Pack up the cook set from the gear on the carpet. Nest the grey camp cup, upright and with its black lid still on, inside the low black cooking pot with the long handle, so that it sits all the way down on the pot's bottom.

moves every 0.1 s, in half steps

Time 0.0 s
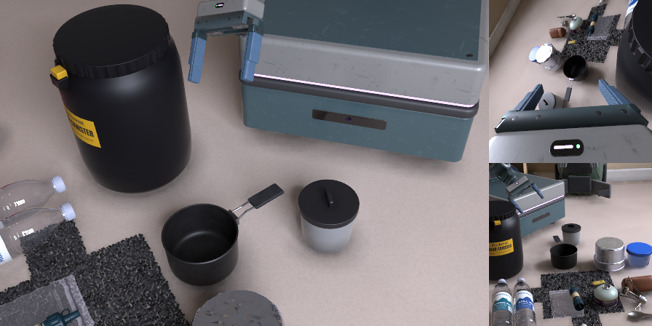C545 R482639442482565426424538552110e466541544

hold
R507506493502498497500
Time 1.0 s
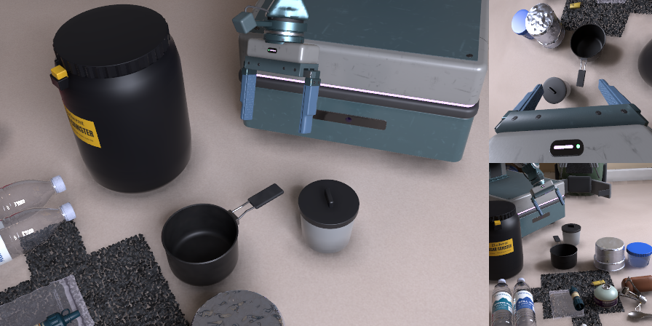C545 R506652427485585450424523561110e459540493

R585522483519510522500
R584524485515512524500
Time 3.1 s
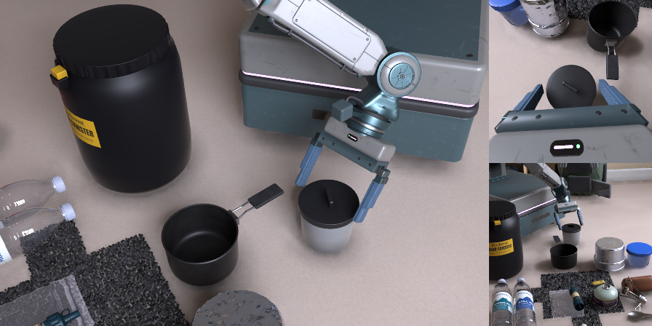C545 R525681412457578456428500570110e485578454

R493516493e507498490
R493510496e509492482
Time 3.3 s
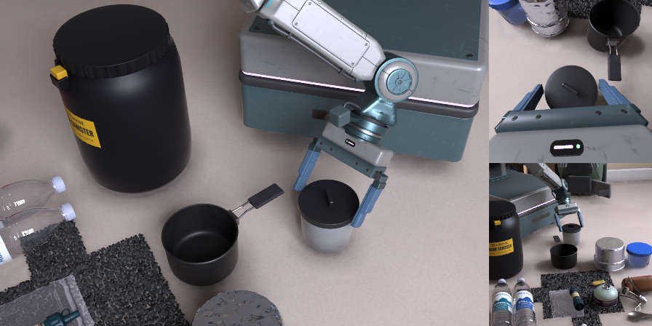C545 R524683411457578455428500570110e486578453

Re506492487
R501502498
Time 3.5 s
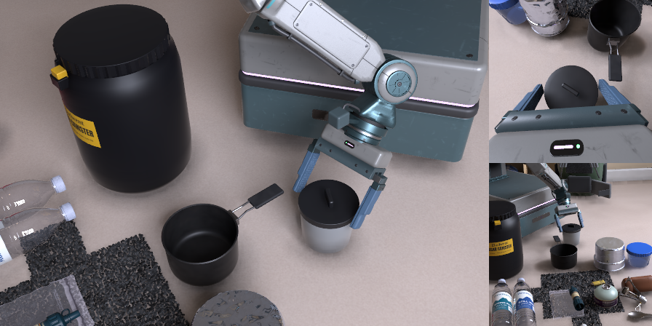C545 R524683411457578455428500569110e486577452

hold
R500500500500500500460
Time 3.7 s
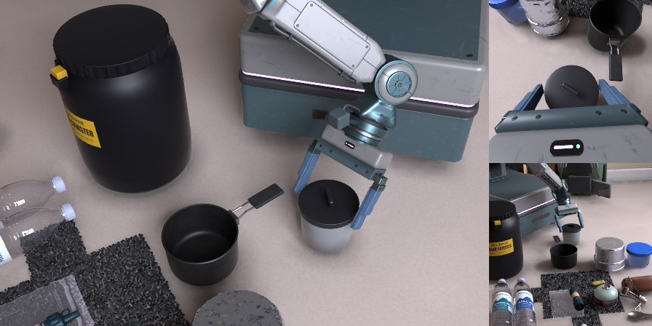C545 R525683411457579455428500569110e487577452

R500498500500500500460
R500498500500500500460
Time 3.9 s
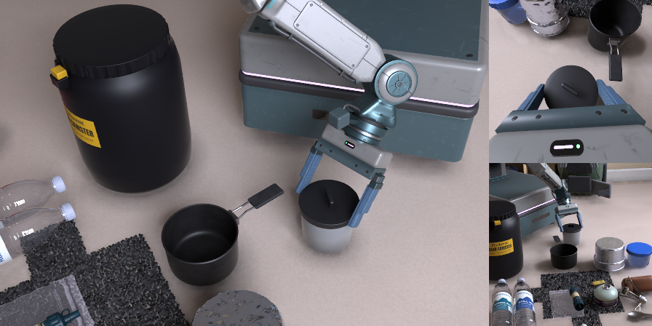C545 R525683411457579455428500569100e487577452

R498500499500500500490
R498500499500500500490
